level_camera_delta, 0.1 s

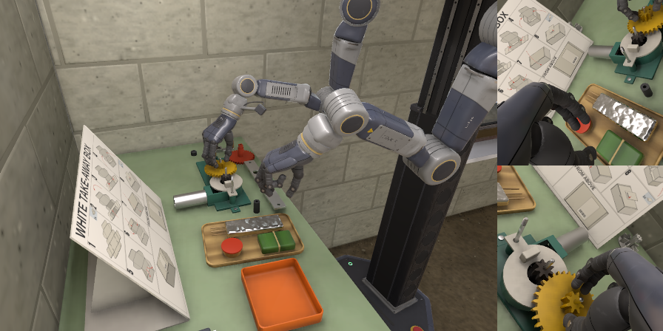R -83 518 906, 0 100 0, -74 0 -67, 32, tips 15 24 125, 23 70 126, 7 71 125, -10 40 66, -22 39 60. L 74 439 630, 0 100 0, 97 0 -26, 28, tips 15 -25 124, 24 -68 126, 7 -68 125, -10 -40 66, -22 -40 59. Base. Camera 601, 0 51 86, 100 -1 0

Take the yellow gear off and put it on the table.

R500507500500500500489t500506500i500494500m500492500r500500500l500500500 L500500500500500500501t499500500i500500500m500500500r500500500l500500500 B500500500
